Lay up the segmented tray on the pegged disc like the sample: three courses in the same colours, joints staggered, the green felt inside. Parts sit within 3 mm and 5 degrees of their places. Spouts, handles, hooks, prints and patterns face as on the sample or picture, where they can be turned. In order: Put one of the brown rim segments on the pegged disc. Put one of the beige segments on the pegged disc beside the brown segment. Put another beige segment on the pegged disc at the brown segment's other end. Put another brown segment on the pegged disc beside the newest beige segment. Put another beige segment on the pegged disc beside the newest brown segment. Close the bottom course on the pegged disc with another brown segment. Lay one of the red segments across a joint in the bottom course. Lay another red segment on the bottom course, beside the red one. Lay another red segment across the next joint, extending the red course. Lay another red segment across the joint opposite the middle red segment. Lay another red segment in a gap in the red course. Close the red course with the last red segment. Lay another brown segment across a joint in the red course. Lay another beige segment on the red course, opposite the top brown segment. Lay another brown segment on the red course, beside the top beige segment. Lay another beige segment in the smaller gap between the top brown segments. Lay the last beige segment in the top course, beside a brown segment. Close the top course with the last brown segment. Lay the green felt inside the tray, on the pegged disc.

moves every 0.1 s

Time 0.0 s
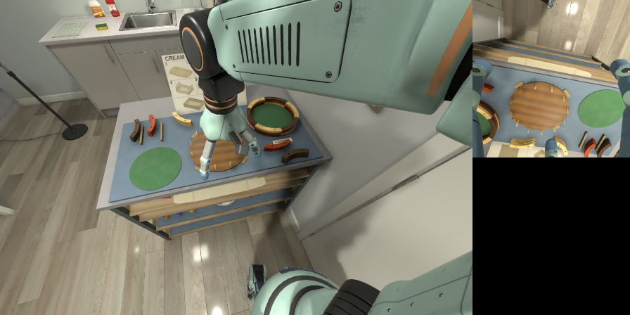C555 R494590316500600501400500508142t500418647i571541647m429541647e547510250 E505555

hold
R500497500
R500490501e500490500
R500485501501500500500e499483500
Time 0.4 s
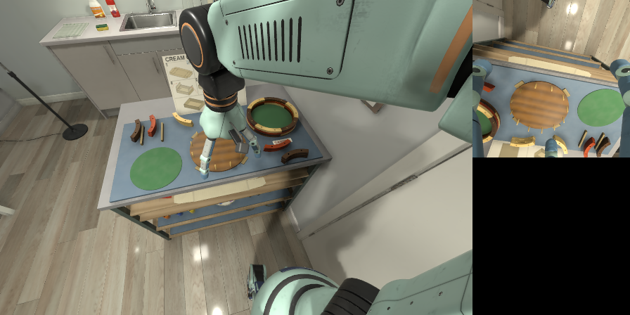C555 R494588317500600502400500508142t500418647i571541647m429541647e547511251 E505555

R500487502e499482500
R500498501499500500500e498492501
R500502498
hold
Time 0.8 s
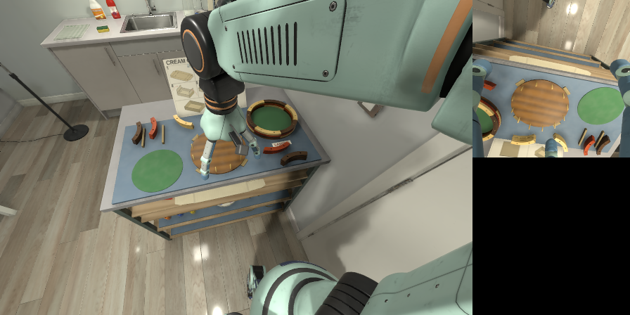C555 R494591316500600501400500508142t500418647i571541647m429541647e547509250 E505555

hold
hold
hold
B501502501
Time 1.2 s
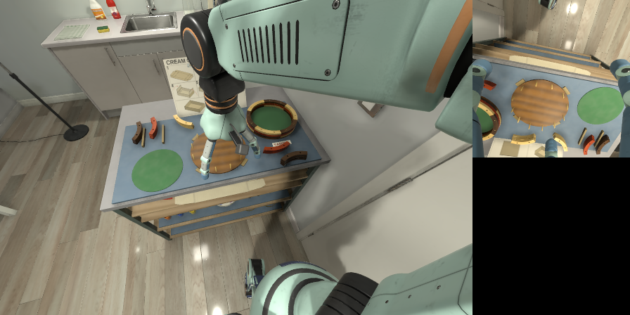C555 R494590316500600501400500508142t500418647i571541647m429541647e547509250 E505555

B503505503
B505509505
B507513508
B508517510
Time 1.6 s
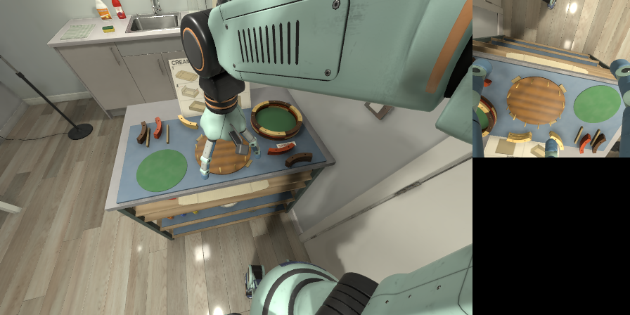C555 R494590316500600501400500508142t500418647i571541647m429541647e548509249 E505555

B510521512
B512524514
B513526516
B515530517
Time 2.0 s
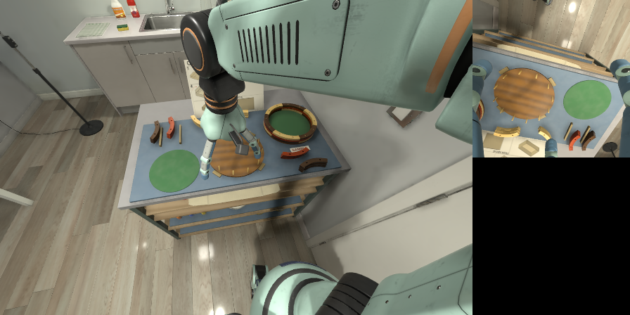C555 R494590316500600501400500508142t500418647i571541647m429541647e547509250 E505555

B516532518
B517534520
B517535521
B518537521
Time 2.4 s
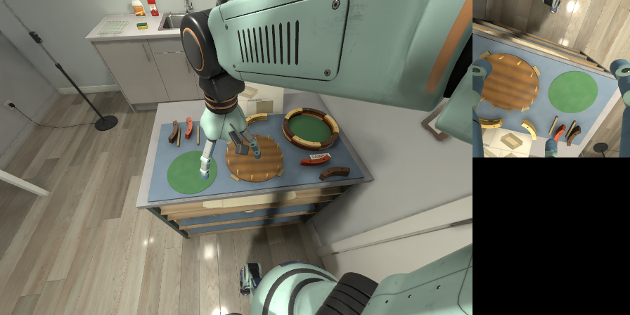C555 R494590316500600501400500508142t500418647i571541647m429541647e549509249 E505555

B518538522
B518538522
B519538523
B519538523
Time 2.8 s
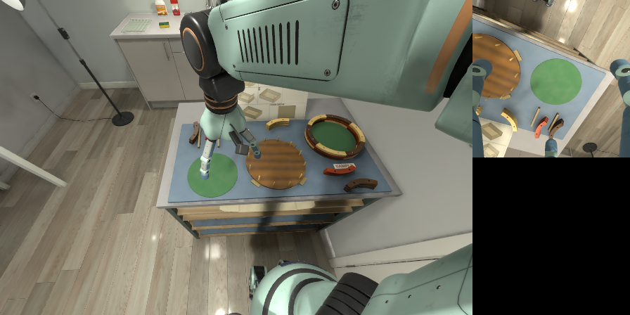C555 R494590316500600501400500508142t500418647i571541647m429541647e547509250 E505555

B518537522
B517536520
B517535520
B516532519
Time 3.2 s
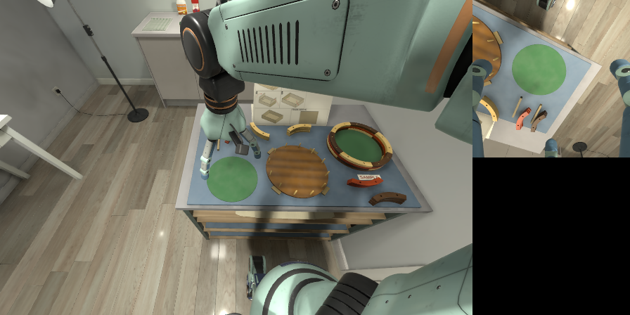C555 R494590316500600501400500508142t500418647i571541647m429541647e549509249 E505555

B515529517
B514527516
B512525515
B510522513
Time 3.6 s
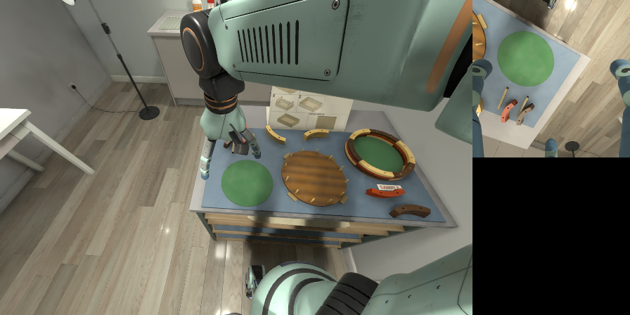C555 R494590316500600501400500508142t500418647i571541647m429541647e548509249 E505555

B509517510
R501499499 B507513508
B505510506
B503506503
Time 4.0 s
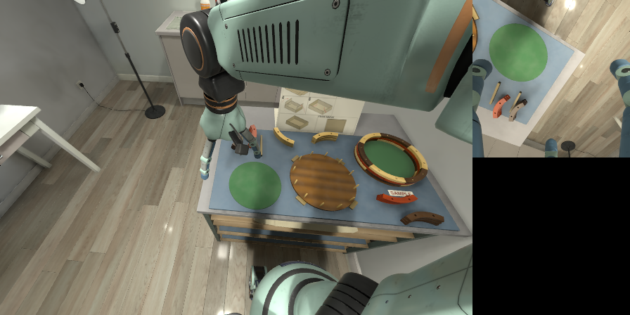C555 R494590316500600501400500508142t500418647i571541647m429541647e547509249 E505555

hold
hold
hold
E489499
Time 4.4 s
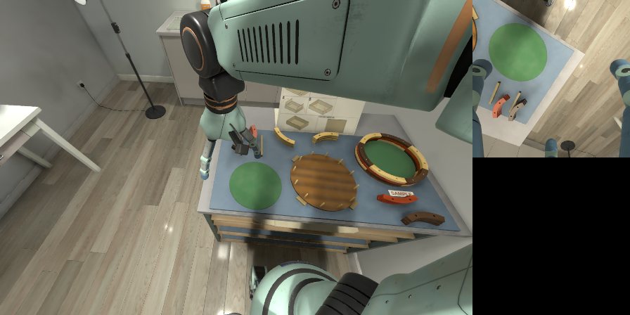C555 R494590316500600501400500508142t500418647i571541647m429541647e547509250 E505555

E464497
E433495
E411494
E410494
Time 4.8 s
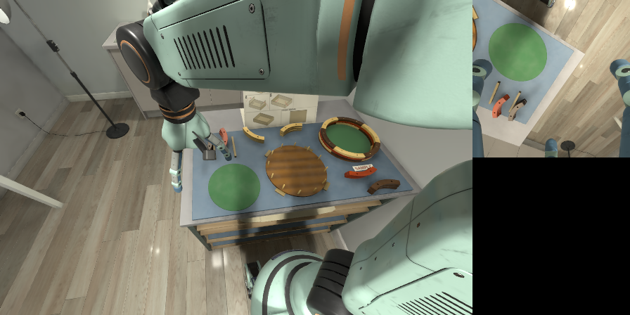C554 R471590311500600501402500481142t500418647i571541647m429541647e540509262 E489554

E430495
hold
hold
hold
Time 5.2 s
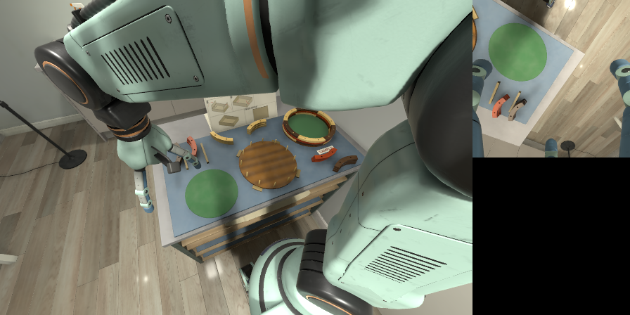C553 R457590304499600501407500463142t500418647i571541647m429541647e534510268 E478553

hold
hold
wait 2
R498503505t500512500i490494500m510494500
R496506511
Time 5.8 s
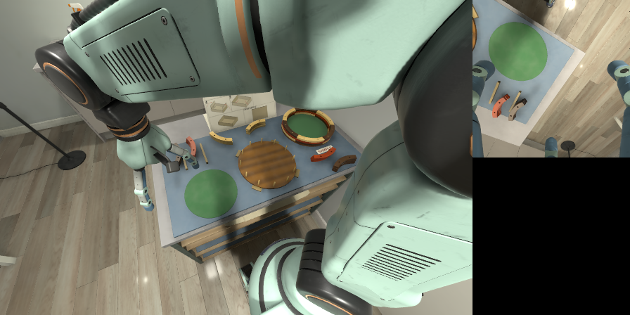C553 R456591305499600501407500462134t500425647i565537647m435537647e533510269 E478553

R492512521500501500500t500511499i491495499m509495499
R489517530t500507499i491495499m509495499
R485523539500501500500t500506500i490495500m510495500
R483527546500502500500t500505500i490494500m510494500
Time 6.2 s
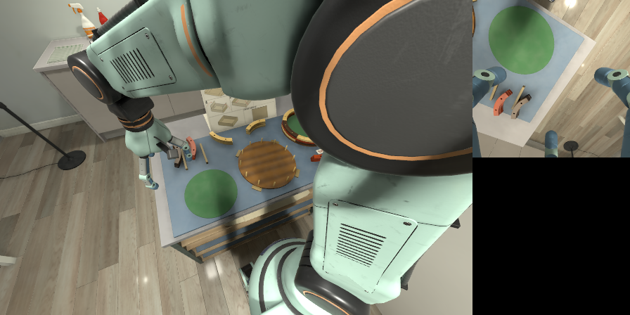C553 R451600320500600500407500464110t500435647i553531647m447531647e524513275 E478553

R482529549500502500500t500506500i489494500m511494500
R482530549501502500500t500507500i490494500m510494500
R481531550501502500500t500508500i490494500m510494500
R481532550t500508500i490494500m510494500
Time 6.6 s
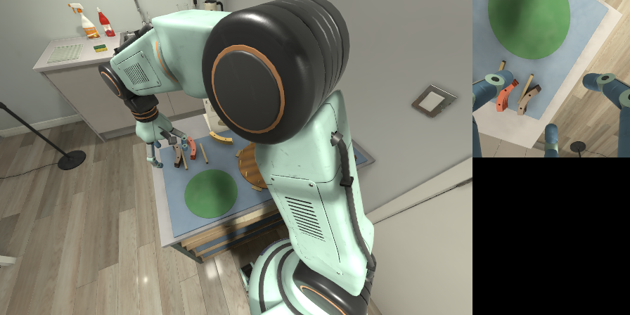C553 R442613341501600500406500467085t500444647i541524647m459524647e509523289 E478553

R482533549501502501500t500509500i490494500m510494500
R483533547501502501500t500509500i496497500m504497500
R483535547t500510500i496497500m504497500
R482536546500502500500t500512500
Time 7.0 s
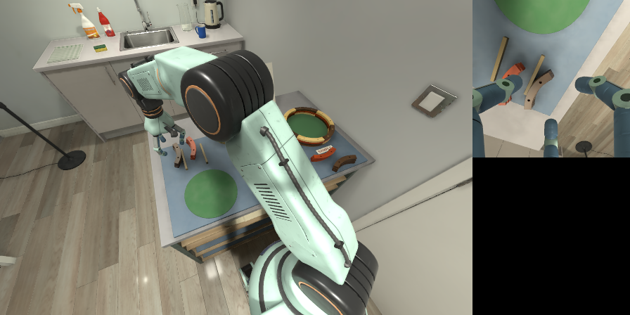C553 R435627362500600500405500469067t500455647i535520647m465520647e497539305 E478553

R483538543t500507499i488493497m512493497
R485540539501501501500t500503500i499500500m501500500
R488538531501501501500t500509498i490495497m510495497
R491534522t500501500i504503501m496503501
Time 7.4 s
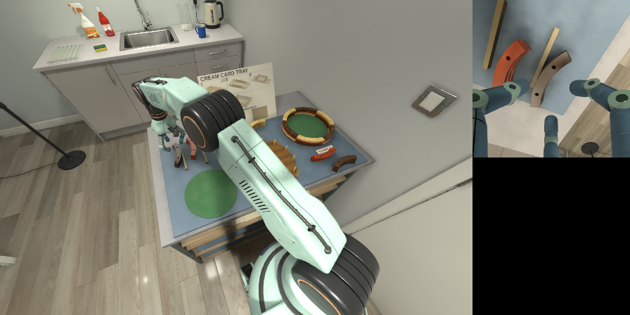C553 R429642376500600499404500470053t500462646i529517646m471517646e489561317 E478553

R495525512
R498516505t500497501
R499507502
hold
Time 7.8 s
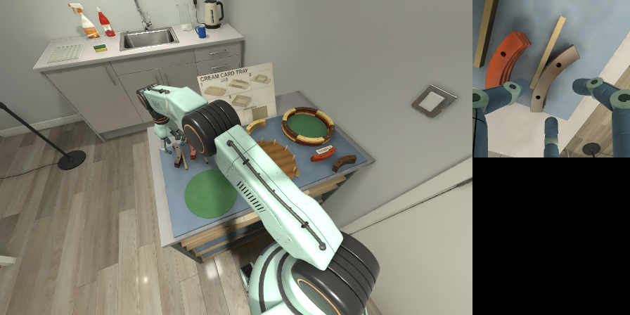C553 R428650380500600500404500471058t500462646i532519646m468519646e487569320 E478553

R500500500
hold
R500501500t500504500i496498500m504498500
R500506500500501500500
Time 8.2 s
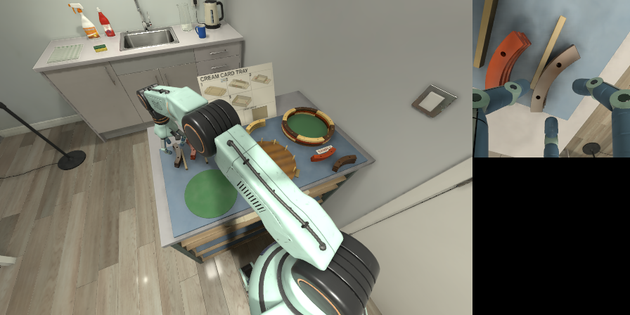C553 R428650380500600500404500471057t500463646i532518646m468518646e487569320 E478553

R500513500t500504500i496498500m504498500
R500520501t500508498i491494497m509494497
R500523501t500501500i499499500m501499500
R500520501501500500500t500510497i487492496m513492496
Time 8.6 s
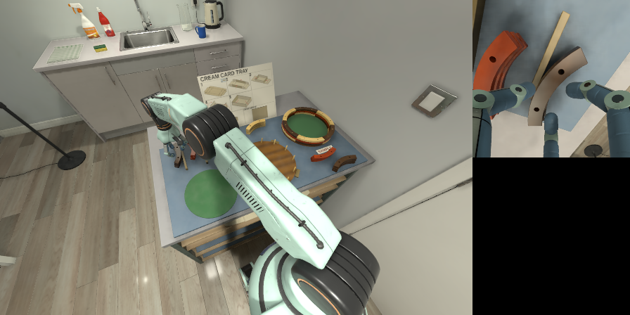C553 R428659380500600500404500471043t500470646i525514645m475514645e486572321 E478553

R500514500t500498502i503502502m497502502
R501509500t500497501
R502506500
hold
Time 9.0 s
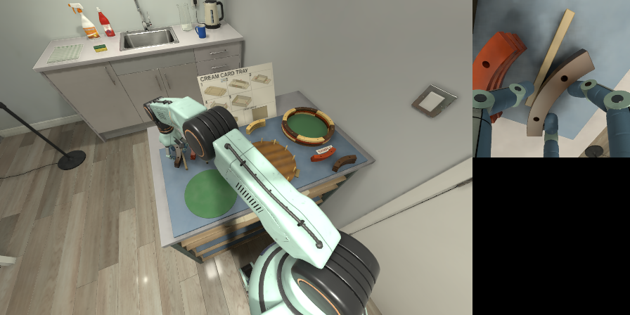C553 R428663380500600500404500471047t500468646i527516647m473515647e486574321 E478553

hold
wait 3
Rt500505500i495497500m505497500
Rt500510500
Rt500504500i495497500m505497500
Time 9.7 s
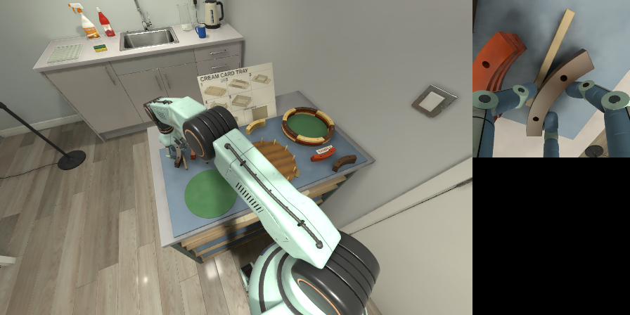C553 R428663380500600501404500471038t500474647i524514647m476514647e486574321 E478553

Rt500505500i495497500m505497500
Rt500501499i497498498m503498498
hold
R500499500t500503499i497498498m503497498
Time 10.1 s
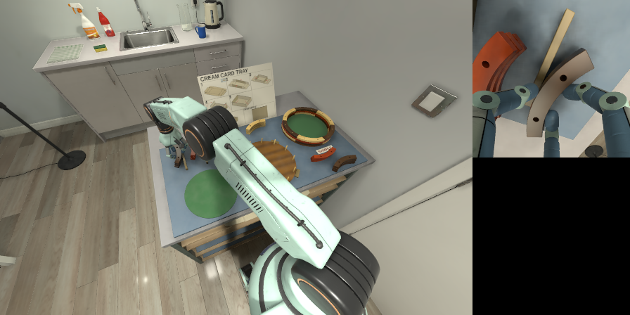C553 R428663380500600501404500471033t500474646i520512646m479513646e486574321 E478553

R500495500i498498500
R502489500
R510481500
R522475500
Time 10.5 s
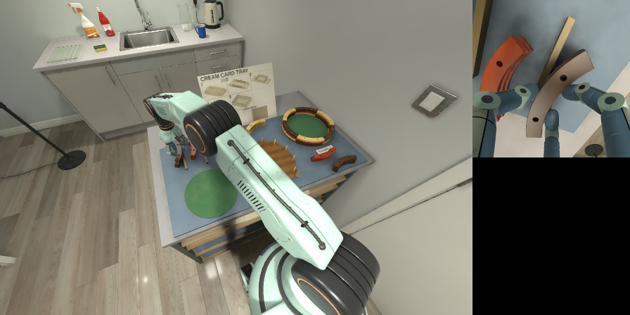C553 R432656380500600501404500471031t500475647i519512646m481512645e488569321 E478553

R538478499
R551485498499499500500
R558491498
R560495498500499500500
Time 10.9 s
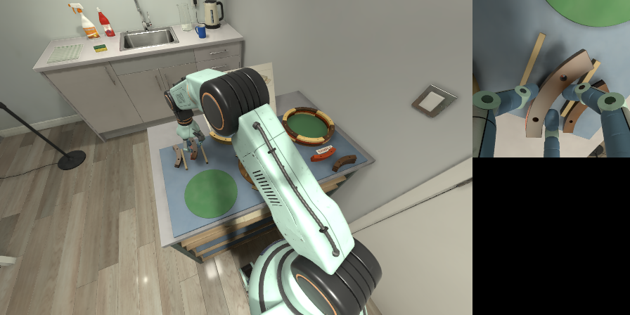C553 R454651380499600500404499470031t500475647i519512646m481512645e499551319 E478553

R560498499
R559499498500498499500
R560500498
R560500498
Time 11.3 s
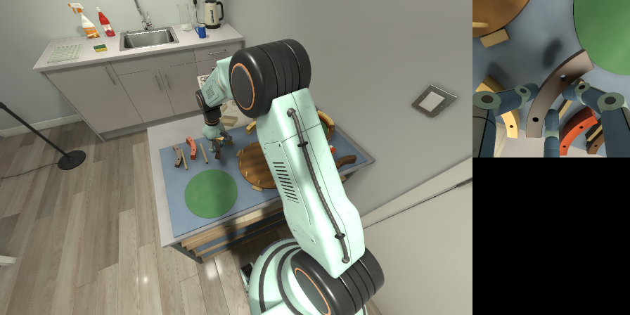C553 R480651379499600501405500468031t500475647i519512646m481512645e513539317 E478553

R560500499500499499500
R559500499
R559500498499499500500
R560500498499499500500
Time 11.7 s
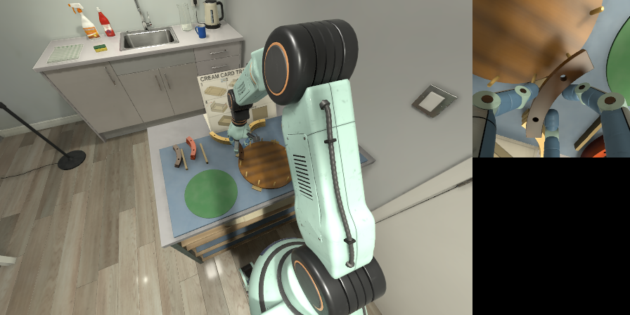C553 R507651378499600500406499467031t500475647i519512646m481512645e526533316 E478553

R559499499500499499500
R558500499500499499500
R558500498500498499500
R559500498
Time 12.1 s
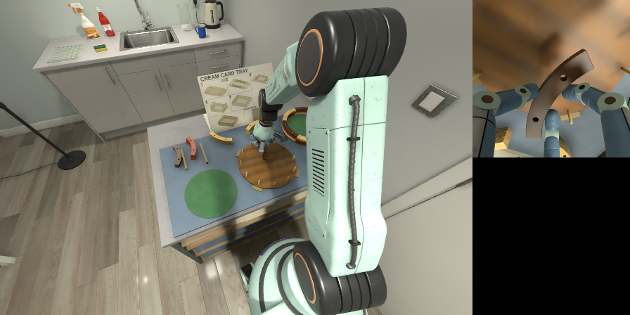C553 R533651377499600500406499465031t500475647i519512646m481512645e537529315 E478553

R559500499
R557501499500499500500
R548502499
R540503499500499499500
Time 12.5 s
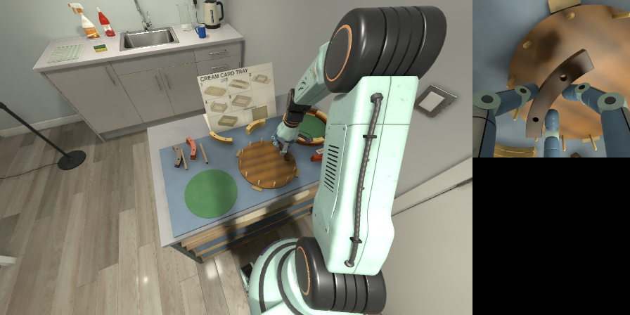C553 R554651377499600500407499464031t500475647i519512646m481512645e548529315 E478553

R527504499
R515504499
R506503500
R502501500
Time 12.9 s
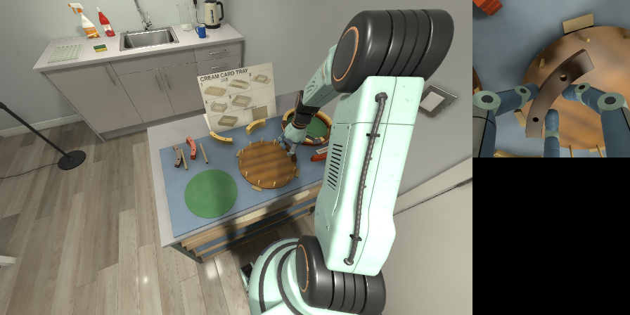C553 R562653377500600500407500463031t500475647i519512646m481512645e552530316 E478553

R500500500
hold
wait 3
R499500500
hold
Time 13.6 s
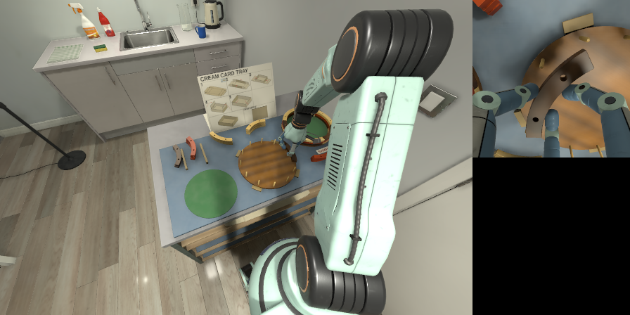C553 R562653377500600500407500463031t500475647i519512646m481512645e552530316 E478553

hold
hold
R507504507
R512507513500499500500
R512508511
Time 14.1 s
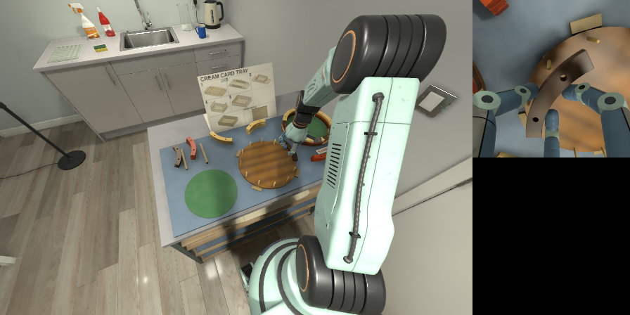C553 R564654379500600500407500463031t500475647i519512646m481512645e553532319 E478553

R508506508
R504504504
R501504501
R500505500
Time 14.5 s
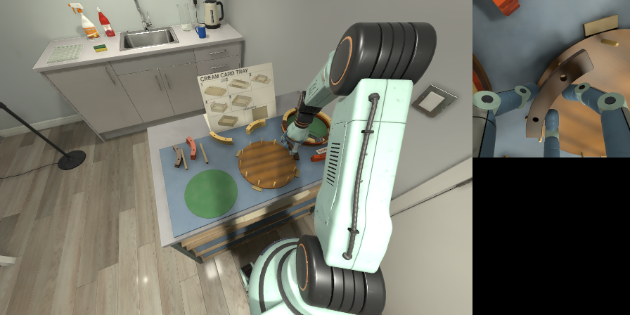C553 R567657382500600500407500462031t500475647i519512646m481512645e554534321 E478553

R500506500
R500509500
R500513500
R501516500
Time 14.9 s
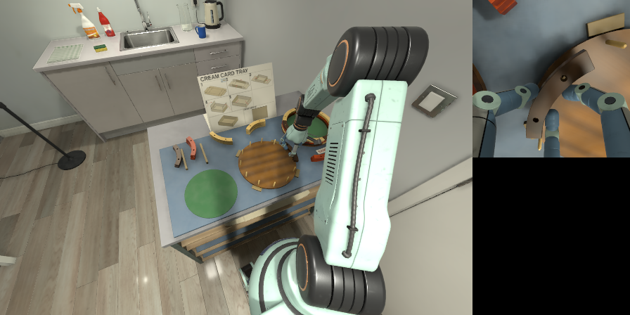C553 R567661382500600500407500462031t500475646i519512646m481512645e555536323 E478553

R501516500
R501512500
R500508500
R500504500
